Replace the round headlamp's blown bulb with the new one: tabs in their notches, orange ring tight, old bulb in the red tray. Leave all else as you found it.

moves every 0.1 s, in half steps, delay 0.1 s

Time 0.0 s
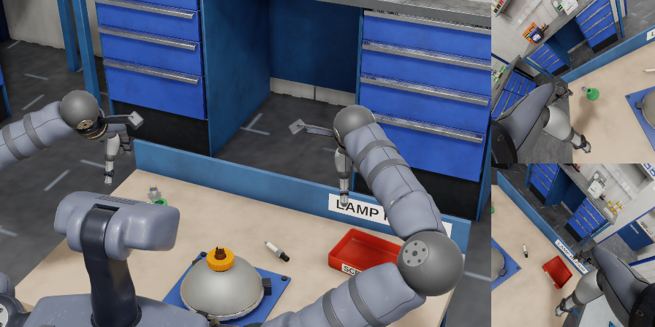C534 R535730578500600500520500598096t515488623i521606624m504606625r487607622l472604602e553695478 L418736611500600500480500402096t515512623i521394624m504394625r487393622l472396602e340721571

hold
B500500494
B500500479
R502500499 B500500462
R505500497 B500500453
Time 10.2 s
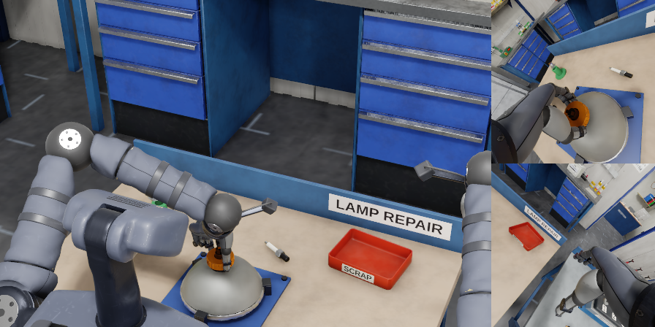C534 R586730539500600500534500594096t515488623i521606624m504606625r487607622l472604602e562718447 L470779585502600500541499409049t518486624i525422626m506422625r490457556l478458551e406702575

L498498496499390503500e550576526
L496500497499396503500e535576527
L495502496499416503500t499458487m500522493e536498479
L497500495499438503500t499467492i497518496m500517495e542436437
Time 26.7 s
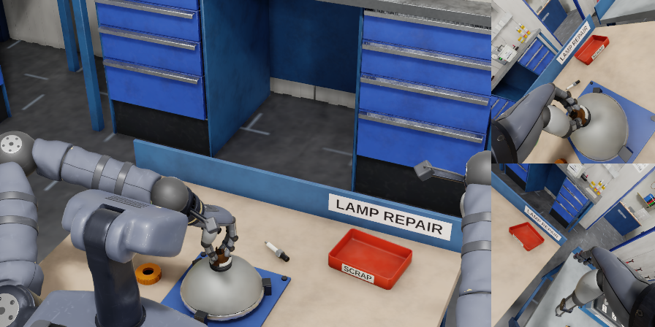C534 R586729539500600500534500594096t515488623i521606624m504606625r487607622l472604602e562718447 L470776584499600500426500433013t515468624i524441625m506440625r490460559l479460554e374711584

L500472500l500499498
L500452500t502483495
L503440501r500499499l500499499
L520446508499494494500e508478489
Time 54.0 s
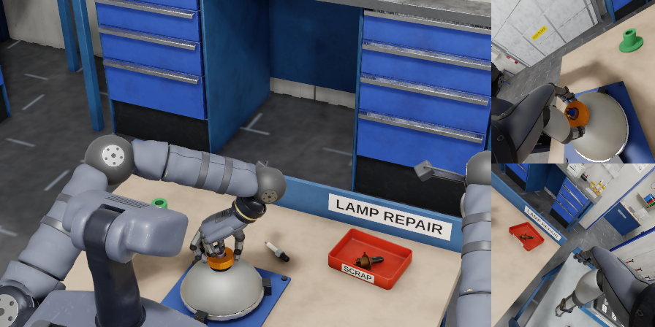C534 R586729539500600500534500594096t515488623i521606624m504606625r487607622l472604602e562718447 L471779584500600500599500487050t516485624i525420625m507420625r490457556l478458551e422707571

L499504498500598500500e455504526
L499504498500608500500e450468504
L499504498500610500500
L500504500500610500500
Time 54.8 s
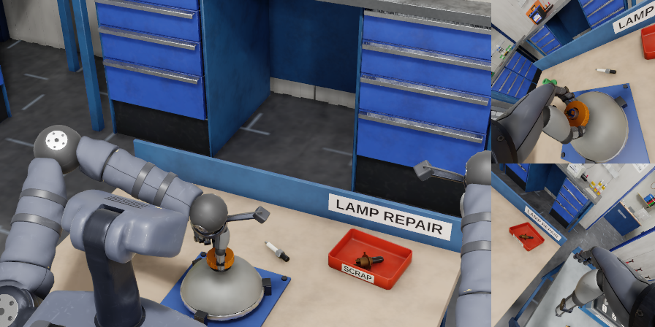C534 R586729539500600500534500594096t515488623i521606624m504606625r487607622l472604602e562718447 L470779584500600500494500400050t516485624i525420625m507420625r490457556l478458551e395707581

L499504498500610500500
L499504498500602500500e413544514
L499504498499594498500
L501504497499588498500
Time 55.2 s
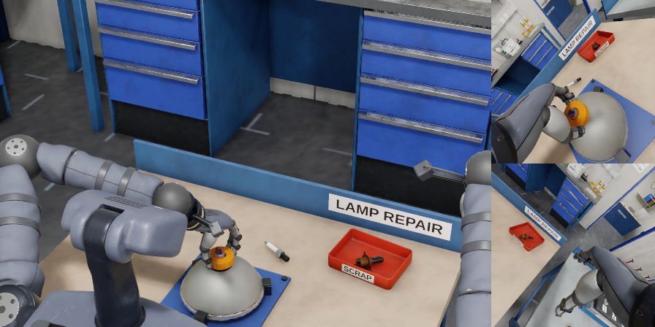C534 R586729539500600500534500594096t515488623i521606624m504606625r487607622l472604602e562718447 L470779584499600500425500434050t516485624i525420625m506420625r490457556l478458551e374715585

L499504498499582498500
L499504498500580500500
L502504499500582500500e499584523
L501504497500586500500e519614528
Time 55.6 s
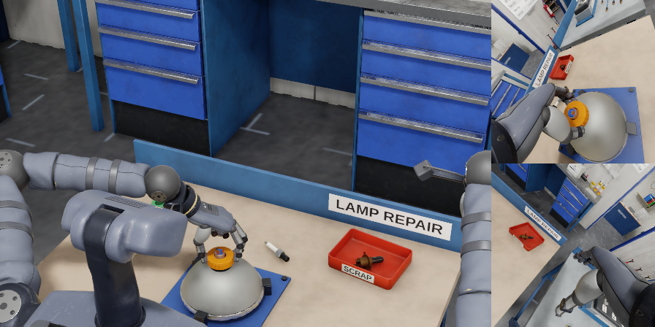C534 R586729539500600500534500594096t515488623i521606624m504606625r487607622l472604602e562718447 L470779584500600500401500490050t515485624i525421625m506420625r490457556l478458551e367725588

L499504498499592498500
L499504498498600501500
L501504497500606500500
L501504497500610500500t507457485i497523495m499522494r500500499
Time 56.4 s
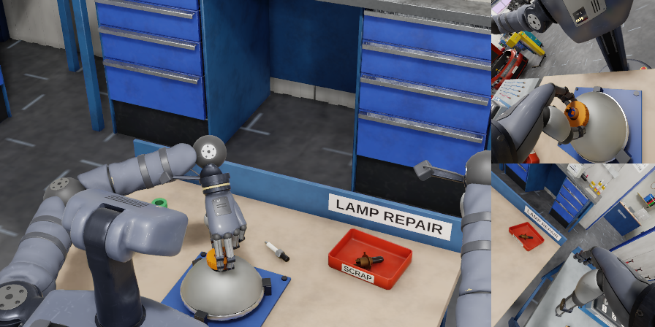C534 R586730539500600500534500594096t515488623i521606624m504606625r487607622l472604602e562718447 L471779585501600500482500598050t517485624i524421625m505421625r490457556l478458551e395745592

L496502497499562503500t501470493i498515498m500513497e548462484
L497502499499532503500t499493500i500503500m500503500
L497500499500504500500t499501500i500499500m500498500
L497500499500472500500t499502500i500497500m500497500
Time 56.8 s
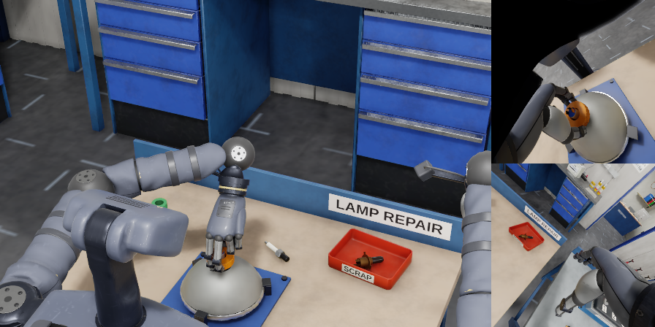C534 R586730539500600500534500594096t515488623i521606624m504606625r487607622l472604602e562718447 L471779584500600500529500596051t519487624i523421625m505422625r490457556l478458551e407739589

L498502501500444500500t500502500i500496500m500496500e452500512
L498500501500418500500t500504499i500495500m500495500r500500501l500500501
L498498501500398500500t499505500i500495500m501495500r500502504l500501504e403494513
L497498499499392498500t498503500i500498500m501498500r500501504l501503504
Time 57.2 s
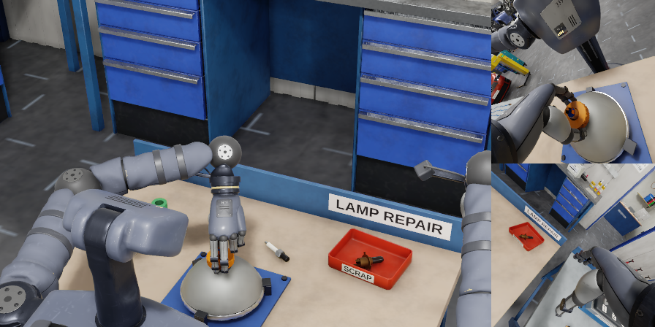C534 R586730539500600500534500594096t515488623i521606624m504606625r487607622l472604602e562718447 L471779584500600501491499600058t518491624i524417625m505418625r490457556l478458551e397739592

L498498501499390498500t498500500m501499500r500502506l501502505e395480499
L498500501499390498500t499498500i500501500r500500504l500500503
L500498500501394497500t499498500r500500504l500500503e418450482
L499498498501404497500r500500502l500500503e441428474
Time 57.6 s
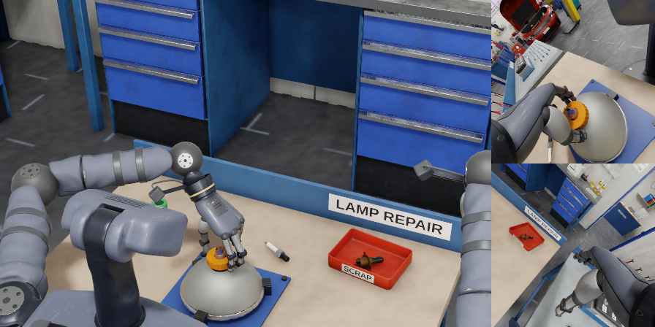C534 R586729539500600500534500594096t515488623i521606624m504606625r487607622l472604602e562718447 L470779585499600500421499561063t516493624i524415625m506415625r490459562l479461556e376735592

L499498498499414498500r500500502
L500498500499422498500t500499500e488416468
L500498500500426500500r500501502
L500498500500428500500
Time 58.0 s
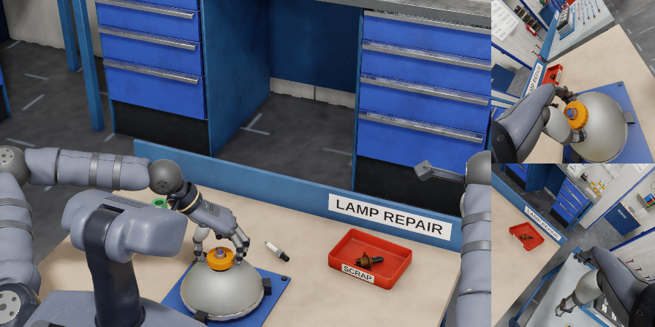C534 R586729539500600500534500594096t515488623i521606624m504606625r487607622l472604602e562718447 L470779584500600500400500500062t515492624i524415625m506415625r490459565l478461559e368718586

L502500499500428500500
L500500500500424500500e534468487
L500500500500422500500e534506509
L501500502499414498500e552506509
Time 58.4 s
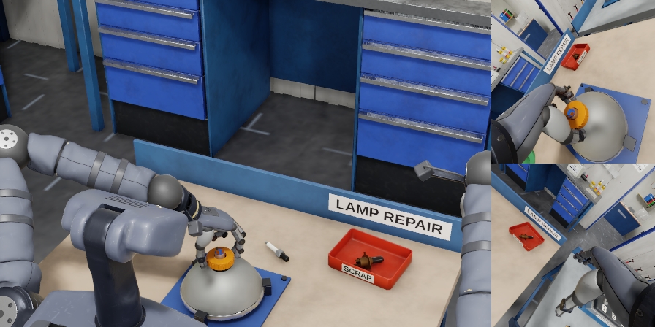C534 R586729539500600500534500594096t515488623i521606624m504606625r487607622l472604602e562718447 L470779584499600500415500448061t515491624i524415625m506415625r490460566l478461559e373705580

L501500502500400500500
L502498499500392500500
L503498496500390500500e608472473
L502500499500390500500
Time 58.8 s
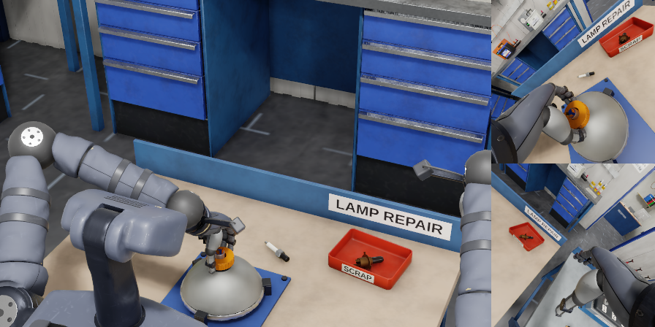C534 R586729539500600500534500594096t515488623i521606624m504606625r487607622l472604602e562718447 L470779585501600500470500405061t515491624i524415625m506415625r490460566l478461559e388703579

L500502500499390503500e599496473
L497502499498390501500
L499500498498390501500e574528490
L502500499498392501500e555566519
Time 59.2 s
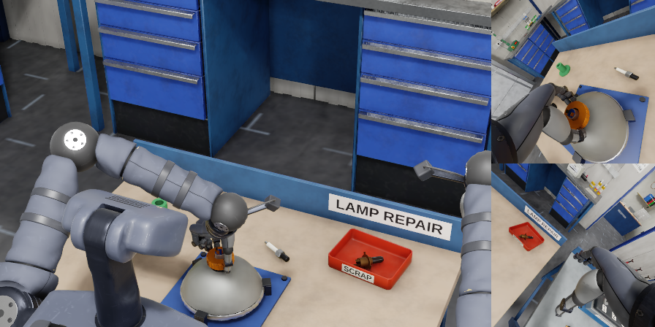C534 R586729539500600500534500594096t515488623i521606624m504606625r487607622l472604602e562718447 L470779585501600500549500413061t515491624i524415625m506415625r490460566l478461559e409702574

L502500499500392500500e540596538
L498504501498408501500e530558518
L498504501498432501500e532470467
L499498498502452499500e535432441
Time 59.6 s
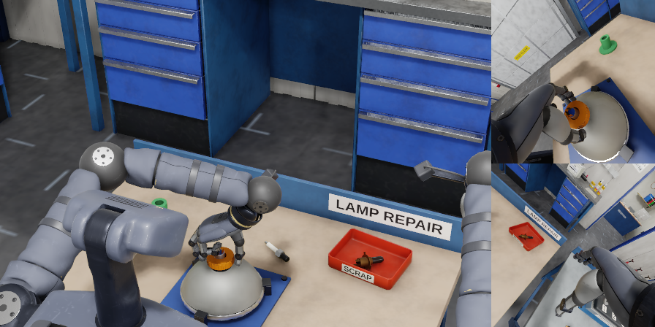C534 R586730539500600500534500594096t515488623i521606624m504606625r487607622l472604602e562718447 L470779584500600499596500472061t515491624i524415625m506415625r490460566l478461559e418715578

L501494497502474499500e522456459
L500498500
hold
Lt500495500i500505500m500505500
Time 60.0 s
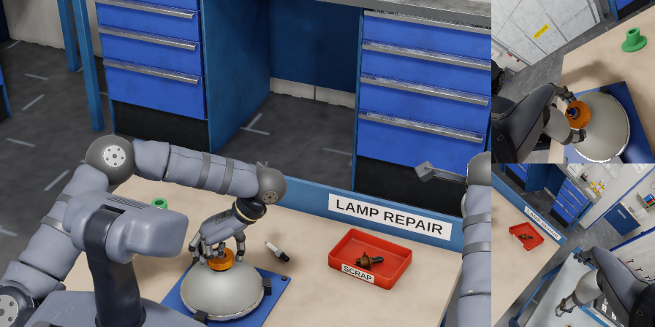C534 R586729538500600500534500594096t515488623i521606624m504606625r487607622l472604602e562718447 L471779584500600500600500495061t515491624i524415625m506415625r490460566l478461559e423706570

hold
Lt500495500i500505500m500505500
Lt500501500i500505500m500505500
Lt499497500i500502500m500502500
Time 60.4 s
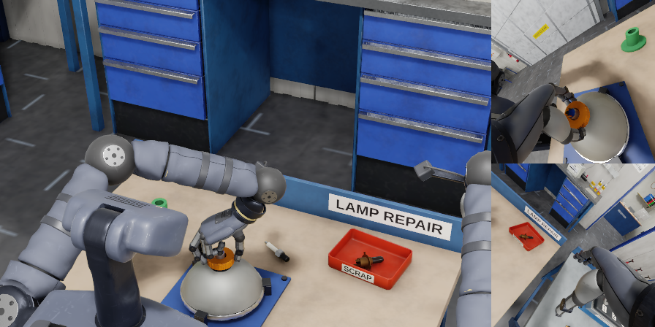C534 R586729539500600500534500594096t515488623i521606624m504606625r487607622l472604602e562718447 L470779584500600500600500495054t516488624i524419625m506419625r490460566l478461559e423706570

Lt501480497i499509499m500509498r500500498l501500499
Lt502463491i499516497m500515495r500500497l501500497
Lt503456487i498521496m499520494
Lt503458487r500500497
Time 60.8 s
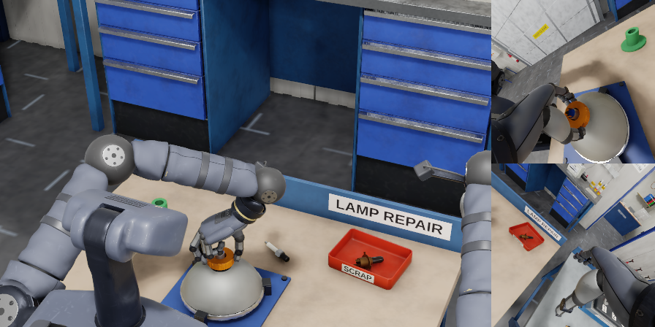C534 R586729539500600500534500594096t515488623i521606624m504606625r487607622l472604602e562718447 L470779584500600500600500494051t516486624i524421625m506421625r490460565l479461558e423706570

Lt503457486i498523495m500522493r500500497l500500498
Lt504457486i498523495l500500498
Lr500500497l500499498
Lr500500497l501499498
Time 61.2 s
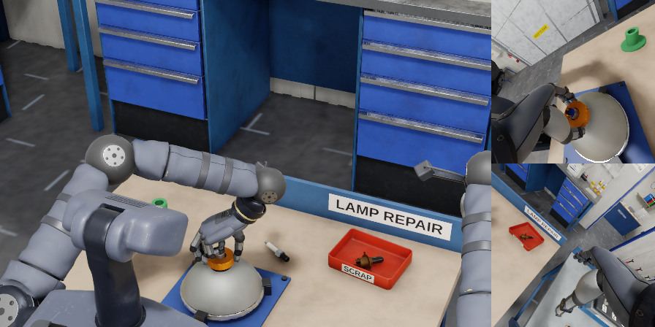C534 R586729539500600500534500594096t515488623i521606624m504606625r487607622l472604602e562718447 L471779584500600500600500494050t515486624i525421625m506421625r490460561l479461555e423706570

L498500501500506500500
L498500501500528500500r500499498l500499498e488506511
L498500501500552500500e474518527
L498502501500576500500e462532543
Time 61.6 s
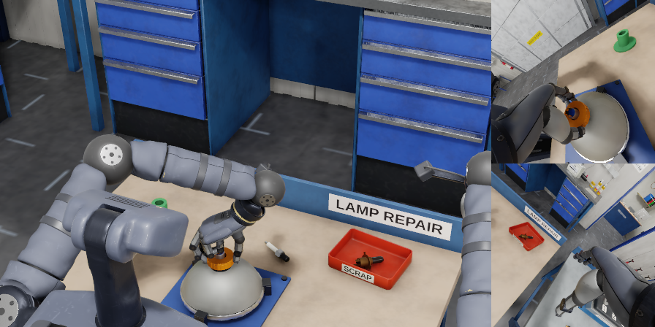C534 R586730539500600500534500594096t515488623i521606624m504606625r487607622l472604602e562718447 L470779584500600500598500480050t515486624i525421625m507421625r491460558l479459553e422707571

L500500500500594500500r499499499l500499499
L500500500500600500500e453474505
L500500500502602499500
L500500500500602500500t505457486r500499499l500500499
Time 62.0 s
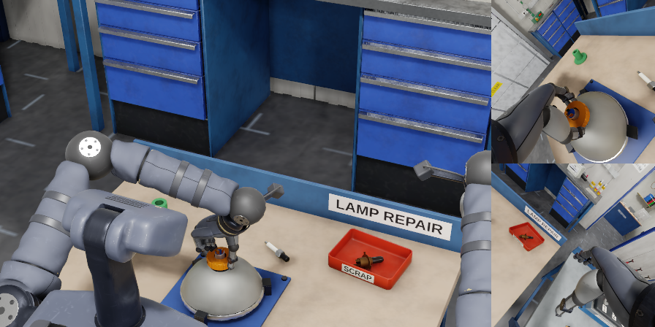C534 R586729539500600500534500594096t515488623i521606624m504606625r487607622l472604602e562718447 L470779584500600500562500422050t515486624i525421625m507421625r490459557l478458551e413707576

L500500500500602500500
L500500500500602500500
L502502499500602500500
L502502499500602500500e402526524
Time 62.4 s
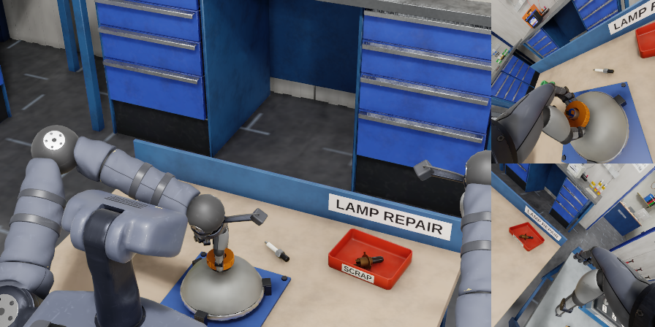C534 R586729539500600500534500594096t515488623i521606624m504606625r487607622l472604602e562718447 L470779585500600500490500401050t515485624i525421625m506421625r490458556l478458551e396707581

L501500497500602500500
L501502497500600500500
L501502497500598500500e424542510
L501500497499590498500
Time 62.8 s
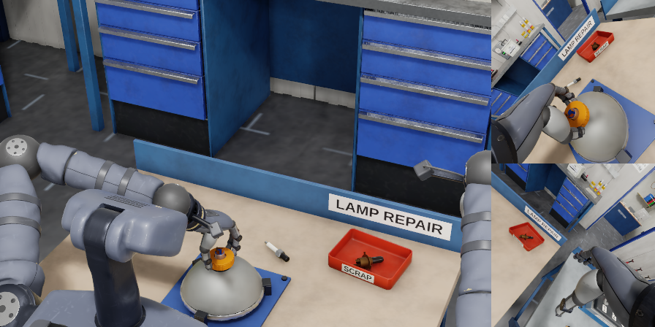C534 R586729539500600500534500594096t515488623i521606624m504606625r487607622l472604602e562718447 L470779585500600500424500435050t515485624i524421625m506421625r490458556l478458551e376714585

L501500497499582498500
L501502497498578501500e477542512
L501502497498578501500e496542514
L500500496500578500500
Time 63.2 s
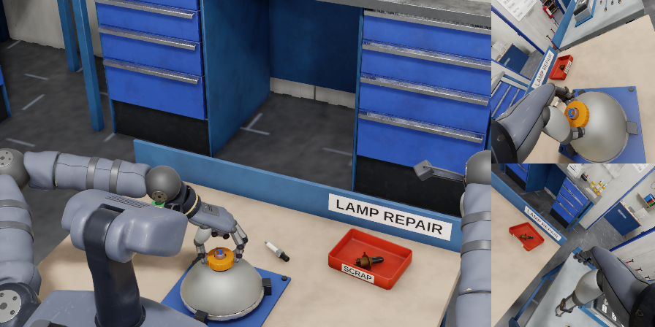C534 R586729539500600500534500594096t515488623i521606624m504606625r487607622l472604602e562718447 L470780585500600500400500491050t515486624i524421625m506421625r490458556l478458551e367723587

L498502496500582500500
L499502498500590500500t507457486i497523495r500499499e542556519
L498502496500596500500
L498500496500600500500
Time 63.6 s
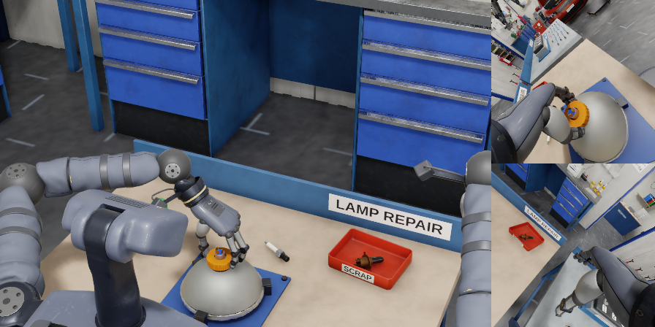C534 R586730539500600500534500594096t515488623i521606624m504606625r487607622l472604602e562718447 L471780585500600500415500552050t516486624i524421625m506421625r490457556l478458551e371734591

L498502496498604501500e590524507
L498502496501604502500
L498500496501590502500
L496500497501572502500e568500491
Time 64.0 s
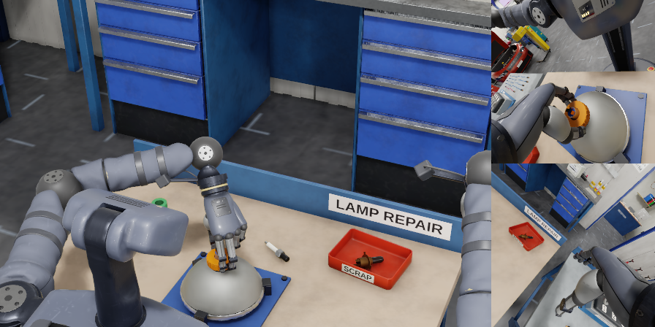C534 R586730539500600500534500594096t515488623i521606624m504606625r487607622l472604602e562718447 L471780585501600500473500596050t518486624i523421625m506422625r490457556l478458551e389740593

L496500497501546502500t502456485m500520494
L495500498501520502500
hold
Lt499456485
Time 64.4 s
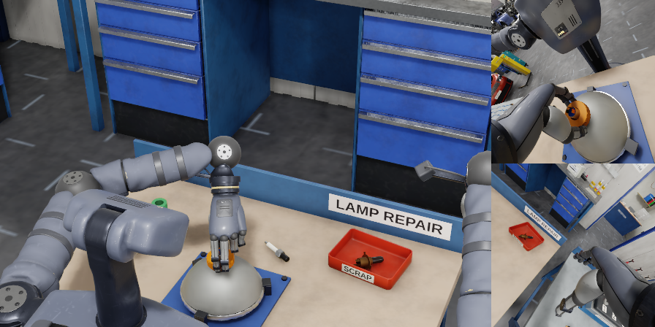C534 R586730539500600500534500594096t515488623i521606624m504606625r487607622l472604602e562718447 L471780584501600500500500600050t520486624i523421625m506423625r490457556l478458551e399741591

hold
L495500498501506502500
L495500498501514502500t498456485
L495500498501520502500
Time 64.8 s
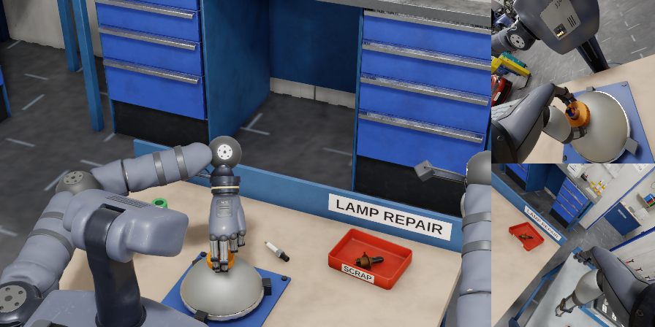C534 R586730539500600500534500594096t515488623i521606624m504606625r487607622l472604602e562718447 L471780584501600500503500600050t519486624i523421625m506422625r490457556l478458551e400741591

L496500500501522502500
L497500499501518502500
hold
Lt494456485
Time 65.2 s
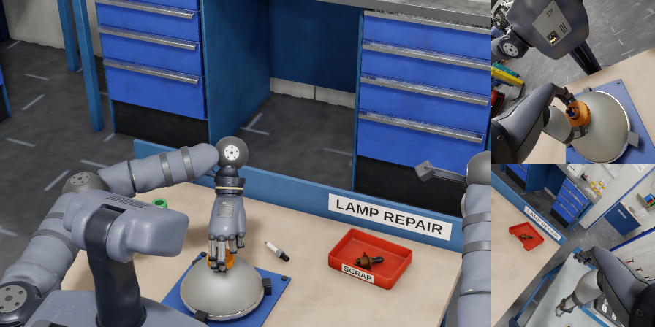C534 R586730539500600500534500594096t515488623i521606624m504606625r487607622l472604602e562718447 L471780584501600500515500599049t522486624i522421625m505423625r490457556l478458551e403741591

hold
hold
L493500499501508502500t492456485i500523495
L493500499501516502500
L496500500501522502500e520488494
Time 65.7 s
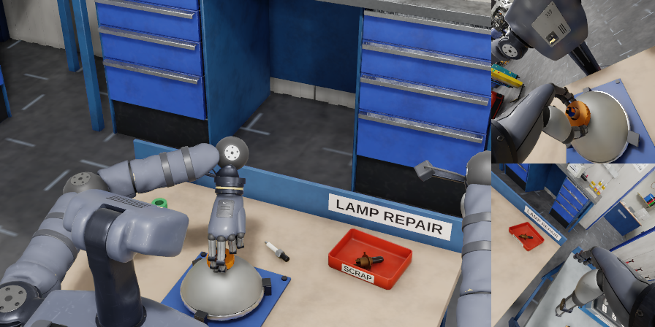C534 R586730539500600500534500594096t515488623i521606624m504606625r487607622l472604602e562718447 L471780584501600500517500599049t521486624i523421625m505423625r490457556l478458551e403741591

L496500500501522502500t490456485
L493500499501518502500
Lt486456485
hold
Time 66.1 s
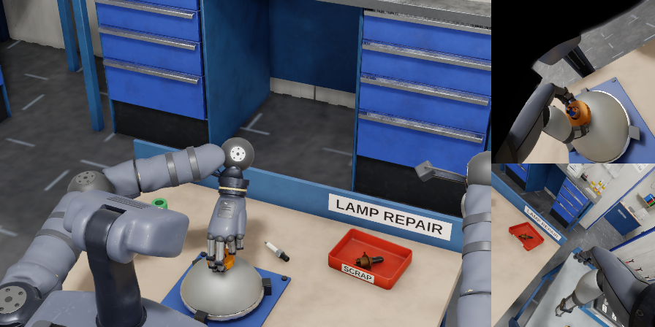C534 R587730539500600500534500594096t515488623i521606624m504606625r487607622l472604602e562718447 L471780584501600499526500597049t524486624i522421625m504424625r490457556l478458551e406740590

Lt484456484m502517494
Lt487457486i500522496
Lt494479497i501511499m501508498
Lt500501500i500499500m500500501
Lt500502500i500499500m500498500
Lt498502500i500497500m500497500
Lt498503500i500496500m501496500
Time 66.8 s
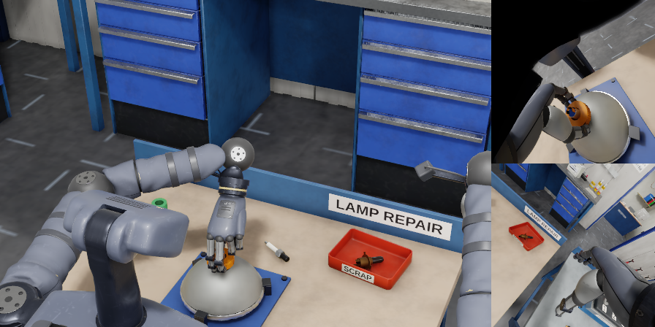C534 R586730539500600500534500594096t515488623i521606624m504606625r487607622l472604602e562718447 L471780584501600499527501596052t526488624i522420625m503423626r490457556l478458551e406740590

Lt496508500i500491500m501491500r500502502l500501502
L500500500501502502500t494507500i501494500m502492500r500501503l500501503
Lt493503500i501499500m502495500r500502507l501502506
Lt495499500i501502500l501501504
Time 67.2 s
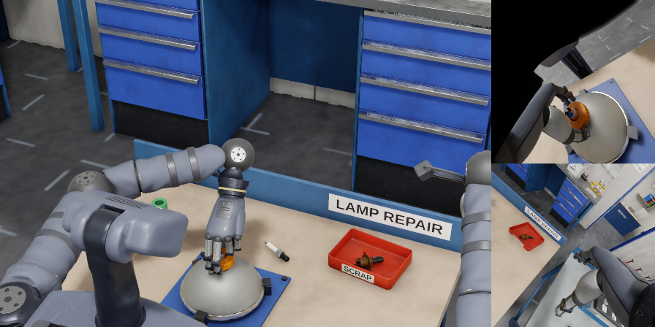C534 R586729539500600500534500594096t515488623i521606624m504606625r487607622l472604602e562718447 L470780584500600500529500596067t521495624i522412625m505415626r490459557l478459552e406740590

Lt496498500i501500500m501499500r500501507l501501506
L500494500i500499500
L500484500t499500500r500500502l500501502e504484498
L498466501500498500500t499502500i500498500m500498500r500500501l500500501
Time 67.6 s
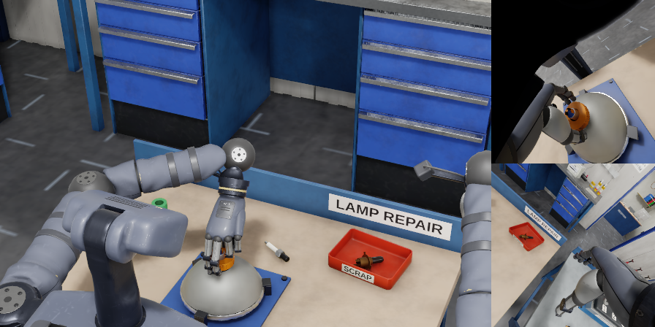C534 R586729539500600500534500594096t515488623i521606624m504606625r487607622l472604602e562718447 L470779584500600500529500596066t516494624i524413625m506413626r490460565l479461559e407739589

L497448499500494500500t500501500i500499500m500499500
L490438494500480500500t500504500i500496500m500496500
L479438486500462500500t500501500i500499500m500499500e449468506
L473442483500450500500t500505500i500495500m500495500e429468508
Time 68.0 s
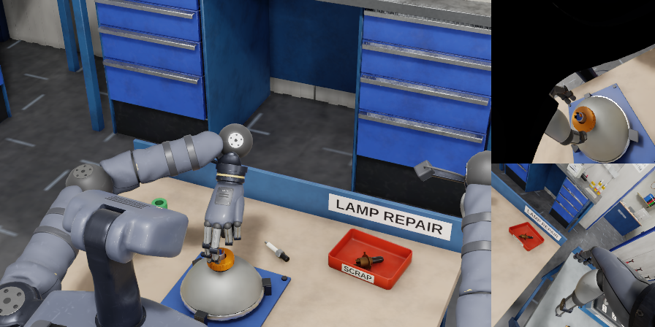C534 R586730539500600500534500594096t515488623i521606624m504606625r487607622l472604602e562718447 L470769584500600500523500597069t515495624i523411626m506411626r490460566l479461560e405734589

L470448482500446500500t500501500i500499500m500499500e424472506
L476458485500454500500t500504500i500496500m500496500e436478502
L484472490500468500500i500498500e454484499
L493484495499482498500
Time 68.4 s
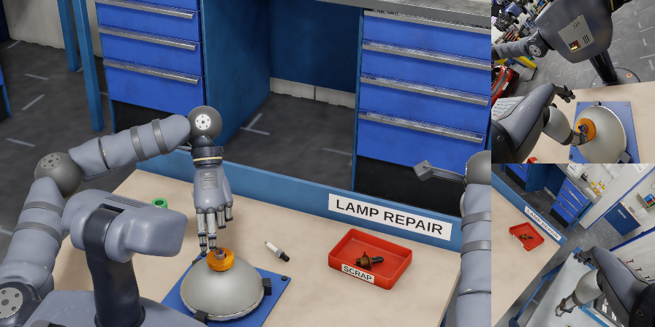C534 R586729539500600500534500594096t515488623i521606624m504606625r487607622l472604602e562718447 L464758580500600500486500599076t515499625i524408626m506408626r490460566l479461560e390728590

hold
L500498500500498500500
L500500500
hold
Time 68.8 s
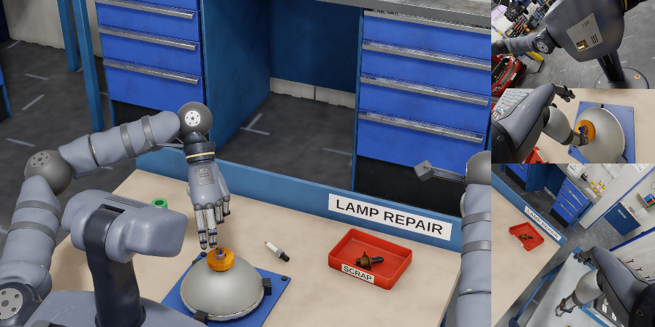C534 R586729539500600500534500594096t515488623i521606624m504606625r487607622l472604602e562718447 L463756580500600500478500597080t515501624i524406626m506406626r490460566l479461560e387727590

hold
hold
hold
hold
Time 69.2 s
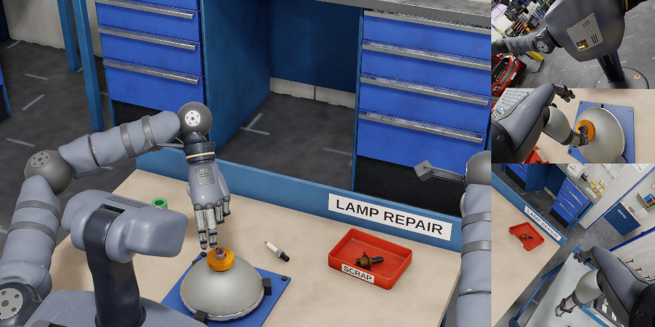C534 R586729539500600500534500594096t515488623i521606624m504606625r487607622l472604602e562718447 L463756580500600500477500597080t515501624i524406626m506406626r490460566l479461560e387727590

hold
hold
hold
hold
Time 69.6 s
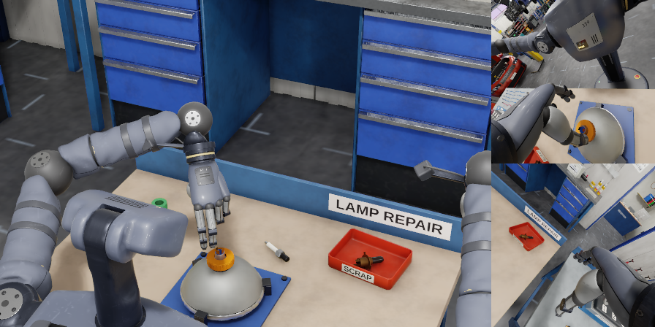C534 R586729539500600500534500594096t515488623i521606624m504606625r487607622l472604602e562718447 L463756580500600500477500597080t515501624i524406626m506406626r490460566l479461560e387727590

done
